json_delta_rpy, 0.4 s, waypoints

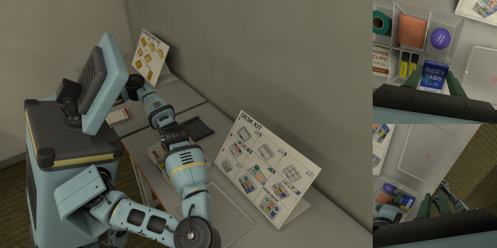R 325 -256 237, -1 -1 -100, -70 -71 1, 19. L 425 -73 92, 13 1 -99, 0 -100 -1, 57. Base. Camera 65 -810 1012, 37 67 -65, 85 -52 -6

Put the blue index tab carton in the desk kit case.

{"right": {"position": {"x": 0.0, "y": 0.2, "z": 0.0}}, "left": {"position": {"x": -0.6, "y": 1.1, "z": -29.3}, "rotation": {"roll": -0.1, "pitch": 0.1, "yaw": 0.0}, "grip": 0.43}}
